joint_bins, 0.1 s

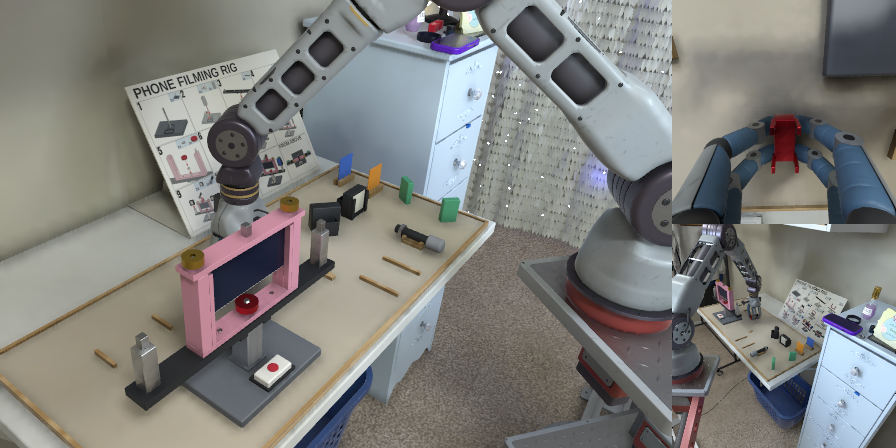R joints 23 46 93 0 40 -61, 837 -242 853, 0 0 -100, 79 61 0, 16, tips 18 -15 146, 18 17 146, -18 16 146, -18 -16 146. Torso joints 420. Base. Camera 940 519 1429, -28 -80 -52, -96 28 7

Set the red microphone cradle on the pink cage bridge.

127 122 128 128 134 129 2 128 128 128 128 128 128 128 128 128 128 128 128 128 128 128 128
